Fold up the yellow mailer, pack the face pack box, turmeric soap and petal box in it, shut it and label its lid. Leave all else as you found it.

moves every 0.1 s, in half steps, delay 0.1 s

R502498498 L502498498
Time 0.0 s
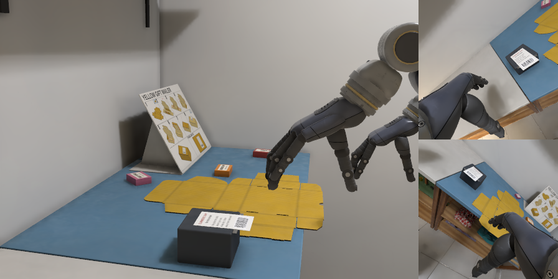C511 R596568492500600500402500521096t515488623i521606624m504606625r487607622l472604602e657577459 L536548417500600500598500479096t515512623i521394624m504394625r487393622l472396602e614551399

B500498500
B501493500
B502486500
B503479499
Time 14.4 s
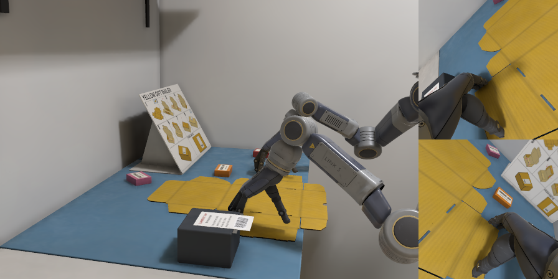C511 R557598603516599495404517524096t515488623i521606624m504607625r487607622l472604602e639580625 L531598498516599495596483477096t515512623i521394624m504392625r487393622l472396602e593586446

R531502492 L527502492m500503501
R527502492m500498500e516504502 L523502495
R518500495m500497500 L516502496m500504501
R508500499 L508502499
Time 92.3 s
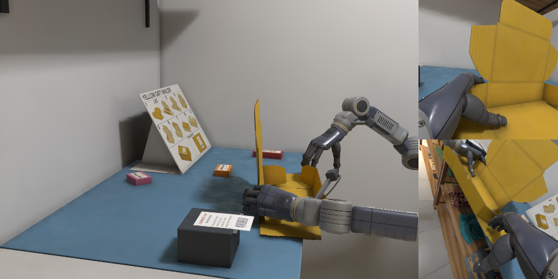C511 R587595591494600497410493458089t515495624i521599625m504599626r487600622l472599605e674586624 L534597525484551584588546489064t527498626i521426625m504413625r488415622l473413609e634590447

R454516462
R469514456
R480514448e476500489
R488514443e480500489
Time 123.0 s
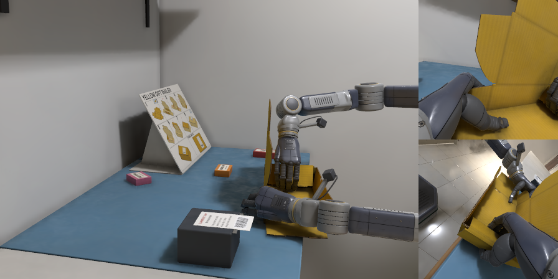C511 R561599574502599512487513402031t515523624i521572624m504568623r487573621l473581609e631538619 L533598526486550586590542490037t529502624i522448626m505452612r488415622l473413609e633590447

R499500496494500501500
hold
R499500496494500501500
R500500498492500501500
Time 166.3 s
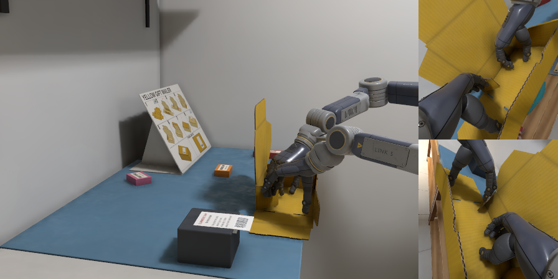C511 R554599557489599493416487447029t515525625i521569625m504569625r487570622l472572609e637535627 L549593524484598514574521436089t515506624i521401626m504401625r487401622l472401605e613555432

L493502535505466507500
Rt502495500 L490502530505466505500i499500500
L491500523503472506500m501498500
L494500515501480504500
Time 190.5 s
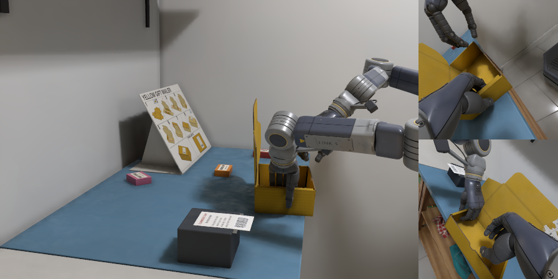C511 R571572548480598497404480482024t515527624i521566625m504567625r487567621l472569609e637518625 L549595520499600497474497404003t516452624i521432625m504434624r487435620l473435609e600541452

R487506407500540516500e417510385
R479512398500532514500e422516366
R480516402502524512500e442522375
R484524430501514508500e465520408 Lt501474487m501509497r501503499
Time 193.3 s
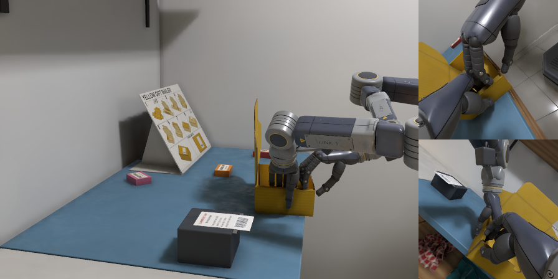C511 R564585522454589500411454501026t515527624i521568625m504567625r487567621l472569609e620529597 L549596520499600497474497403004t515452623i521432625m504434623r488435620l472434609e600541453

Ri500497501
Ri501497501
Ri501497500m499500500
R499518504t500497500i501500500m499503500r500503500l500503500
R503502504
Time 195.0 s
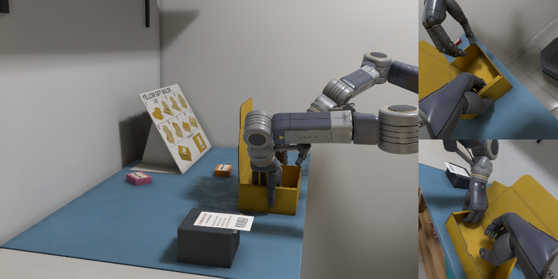C511 R552576552485599493410483460030t514524624i521569626m504570625r487570622l473572609e636515623 L538596523500600497466497406004t515452623i521432625m504434624r488435620l472434609e597538477

R446538518503470495500e476574487
R461550512502476498500e477572483
R480558505502486500500e486554486
R496560503e491540491
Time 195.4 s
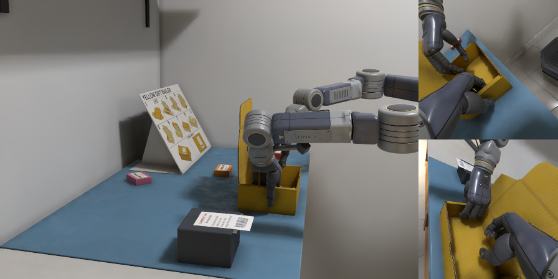C511 R542586555489599492418487445030t514524624i521569626m504570625r487570622l473572609e632529620 L537596523499600497465497406004t515452623i521432625m504434623r488435620l472434609e597538477

R502556500e495534495 Lt499475488i499513497r500504498e503504504
R502550500e497532494
R502542500e497528494
R502532500e497520494 L504502499
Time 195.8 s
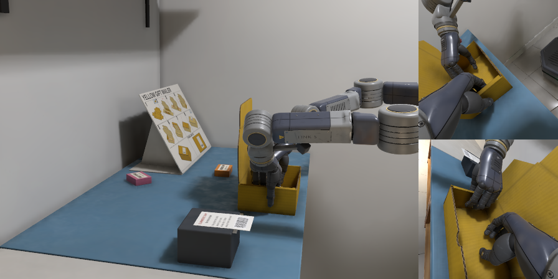C511 R542598555489599493418487444030t514524624i521569626m504570625r487570622l473572609e631536619 L537596523499600497465497406004t515451624i521432625m504433624r488435620l472434609e597538477

R502528498e497516492
R504528499t501501500
R504530499
hold
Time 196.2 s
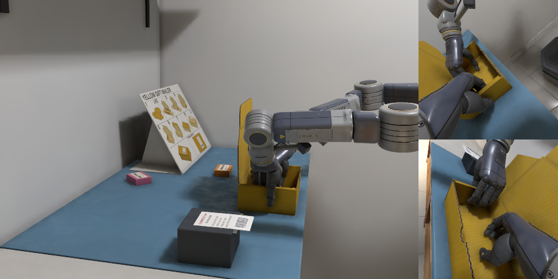C511 R542599555488599493418486445029t515525624i521569626m504570625r487570622l473572609e631537619 L538595523499600497466497406004t514452624i521432625m504433624r488435620l472434609e597538479

R502530498 Lt501475486
hold
hold
R506530497t501500501 L506502499 B501501499
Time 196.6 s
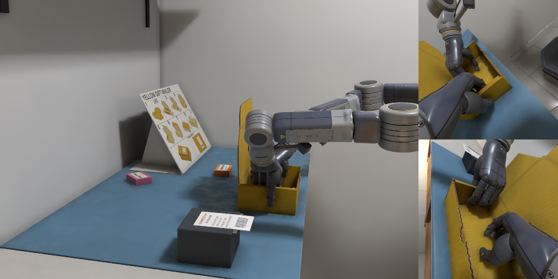C511 R542599555489599493418487445029t515525624i521569626m504570625r487570622l473572609e631537618 L538596523499600497466497406004t514452623i521432625m504434624r488435620l472434609e597538479

R509530495 L510502497 B503502498
R513528494t501499502 L513502494 B506503497
R517530492498496500500 L519502493500498500500 B508504496
R521530491 L523502493 B509505495
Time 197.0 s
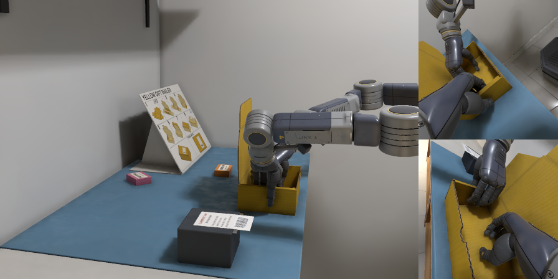C511 R542599555489599493418487445030t515524624i521569626m504570625r487570622l473572609e630536619 L538596523498600497466496406004t514452623i520433625m504434624r488435619l472434609e594539469

R525530490500498500500 L525502490500498498500 B511505494
R527532490500496502500 L529502490500498498500 B512506493
R527532490 L531502490500498500500e508502444 B513507492
R529532490500496500500e507506509 L531502490502496500500 B513507492
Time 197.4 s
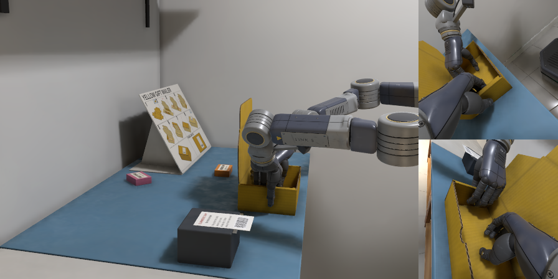C511 R542599555489599493418487445029t515525625i521569626m504570625r487570622l473572609e628535622 L538596523498600496465496406004t514452623i520433625m504434624r488435619l472434609e589540459

R529532488 L529502490 B513506493
R527532490498496500500t502499501 L529502490500498498500t502475487m500510496 B512506493
R525532492 L527502490 B511506493
R523532493 L523502493500498500500 B510505494
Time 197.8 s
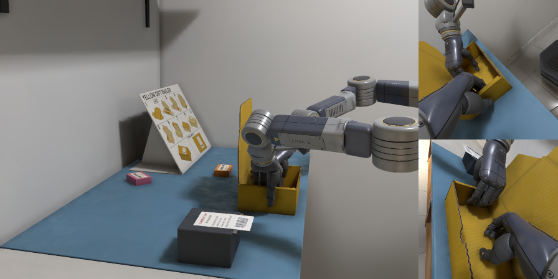C511 R542599555489599493418487445029t514524625i521569626m504570625r487570622l473572609e626533623 L538596523499600497465497406004t514452623i520433625m503434624r488435619l472434609e583541451

R519532493500498502500 L519502493 B509504495
R516532496t503499500 L516502496500498498500 B506504496
R512532498 L510502497 B504503498
hold
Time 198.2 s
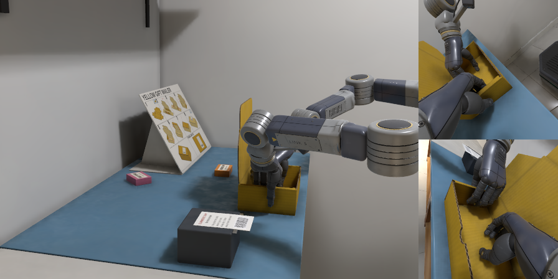C511 R542599555489599494418487445030t514524624i521569626m504570625r487570622l473572609e625532624 L538596523499600497466497406004t514452623i520433625m503434624r488435619l472434609e580542448

Rt503500501
hold
hold
hold
R498502498500500500500 L498502498
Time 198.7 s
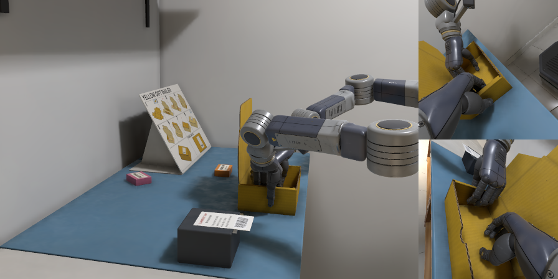C511 R542599555489599493418487445030t515524624i521569626m504570625r487570622l473572609e625532624 L538596523499600497466497406004t514452623i520433625m503434624r488435619l472434609e580542448

hold
R500502498 L500500498
Rt500501500
R504506499 Lt501482492i500509497m501507497r500502499
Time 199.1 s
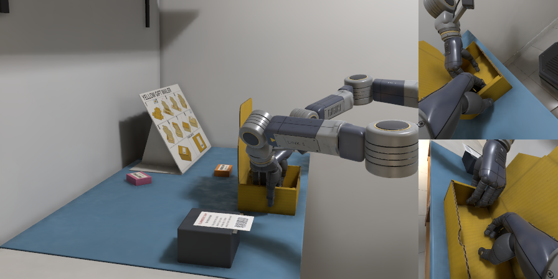C511 R542599555490599494418488445030t517524625i521569626m504570625r487570622l473572609e625532624 L537596523500600497465497406004t515452623i521433625m503434624r488435619l472434609e580542448

R504516499t499500499 Lt500495498i500503499m500502499r500501500
R504524499 Lt500501500i500499500m500499500r500499500l500499500
R502528500t499500500 Lt500502500i500498500m500498500r500498500l500497500
R500528500 L500498498502498502500t500503500i500497500m500497500r500497500l500496500
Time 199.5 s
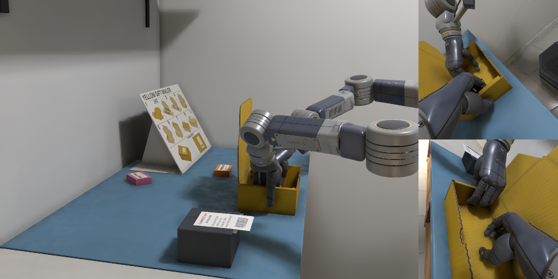C511 R542599555489599493418487445029t516525623i521569626m504570625r487570622l473572609e625533624 L538595523499600497466497406007t515454624i521431625m503432624r488434620l472434609e580542448

L498482498507488505500t500505500i500496500m500496500r500495500l500495500
Rt499499501 L498464500509482507500t500524500i500488500m500487501r500487501l500489500
L498444500505488505500t501528501i500481500m500481501r500481502l500482500
L497434496t500535500i500477500m500478502r500475502l500482499e501464490
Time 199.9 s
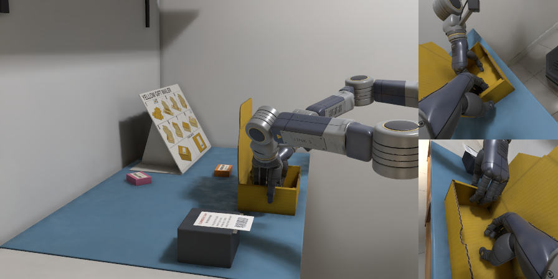C511 R542599555490599493417488445029t515525624i521569626m504570625r487570622l473572609e625533624 L538590522496600501474500403030t515467624i521422625m503423625r488424620l472424610e582540442

L493440483t500532500i500479500m501477500r500477501l501482495e503468490
Rt499499501 L491454465501496496500m501482500r500485500l500488496e507478481
Rt499499502 L487470453507480481500m500491499r500492499l500493497e512496474
L487482451511464466500i500501500m500499500r500499499e512508474
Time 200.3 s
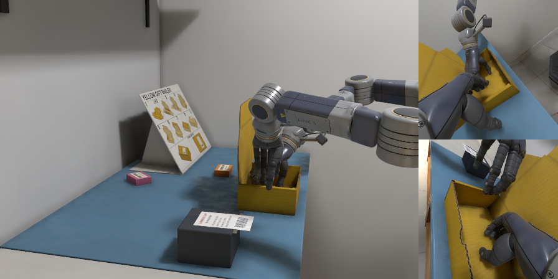C511 R542599555490599493417488445029t515524624i521569626m504570625r487570622l473572609e624533624 L536577517498600502478501402092t515504625i521397625m504396625r488398622l473403606e583535438

L488492455514456458500t500501500i500503500m500504500r500502500e514518474
L490496461514452456500i500502500m500505500r500503500e516518471
L491496465514452458500
L489498467514452458500
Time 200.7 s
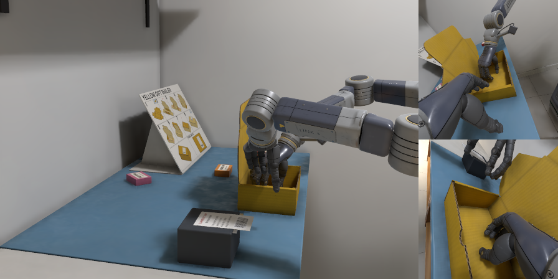C511 R542599555490599494417488445030t515524625i521569626m504570625r487570622l473572609e624533624 L535575508526595517515513402089t515506625i520404627m504399625r488399622l472401605e587539432

L485502468516454457500
L479506469516454457500
L470508472514454458500e512516486
L460508477514454458500e507508493
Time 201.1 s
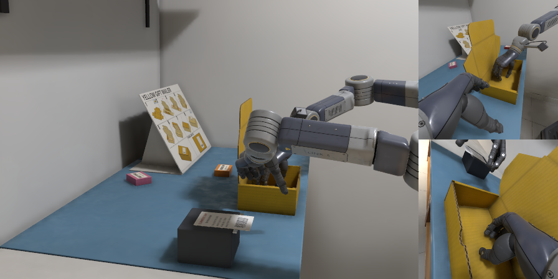C511 R542599555490599494417488445030t515524625i521569626m504570625r487570622l473572609e624533624 L532575502545580541553513416088t515506625i520405627m504400625r488400621l472401605e591544427

L451508483514452458500e500516502
Rt499500500 L448510489514452458500e499520506
L449510499514452458500e499512504
L451512509514452456500
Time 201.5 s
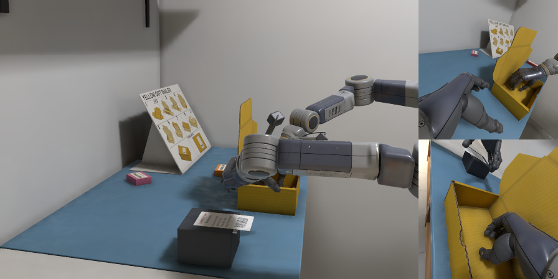C511 R542599555490599494417488445030t515524625i521569626m504570625r487570622l473572609e624533624 L522576499548558566582498442088t515506625i520405627m504400625r488400621l472401605e591547428

L450512519514452456500
L450512529514452458500
L447512540514452458500
L442512549513456462500
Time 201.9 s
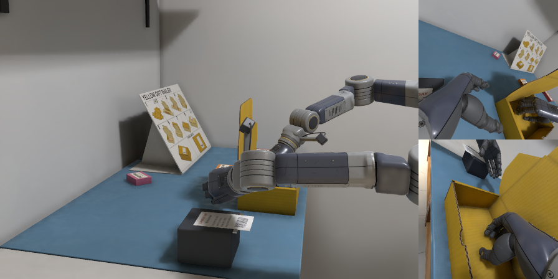C511 R542599555490599494417488445030t515524624i521569626m504570625r487570622l473572609e624533624 L510577505535534587592473473088t515506625i520405627m504400625r488400621l472401605e590550431

L439510553508470475500
L445506556504484487500
L471502551501494494500
L496500541
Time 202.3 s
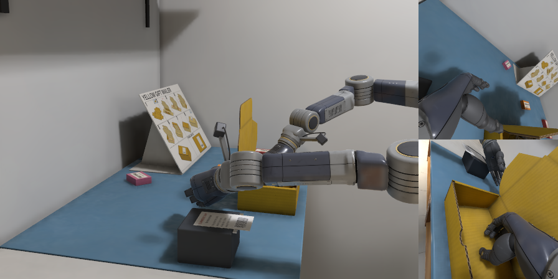C511 R542599555490599494417488445030t515524624i521569626m504570625r487570622l473572609e624533624 L498578517523524594590458489088t515506625i520405627m504400625r488400621l472401605e584549442

L512500529
L525502517
L541502502
L552502495
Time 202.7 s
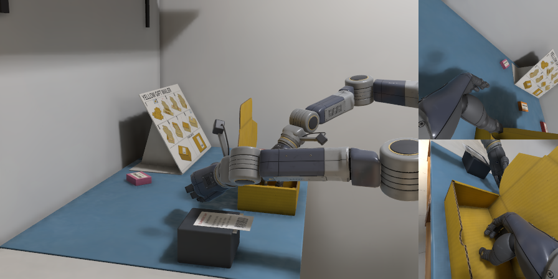C511 R542599555490599494417488445030t515524624i521569626m504570625r487570622l473572609e624533624 L502578522523524594590458489088t515505625i520405627m504400625r488400621l472401605e586550437

L554502496
L550500509502500500500t500504499
L540500525
L528502538500500500500t500508498e498492498
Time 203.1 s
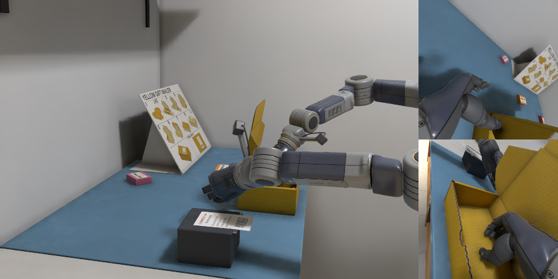C511 R542599555490599494417488445030t515524624i521569626m504570625r487570622l473572609e624533624 L513578523522523595590458490083t515500626i520405627m504400625r488400621l472401605e592552429

L512502555500496500500t500509498e484482514
L497500567500492500500t500508498e474480530
Rt499501500 L485500567498490500500
L476500558498490500500
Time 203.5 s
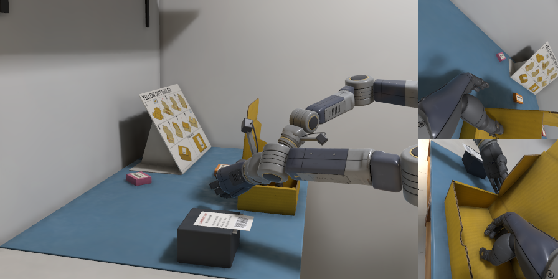C511 R542599555490599494417488445030t515524624i521569626m504570625r487570622l473572609e624533624 L514578534518523596590458493092t514510623i520405627m504400625r488400621l472401605e588548434

L468502543t501499500
L464502529500496500500t501497501
Rt499500501 L462504520t502495502
L465504513t502494502
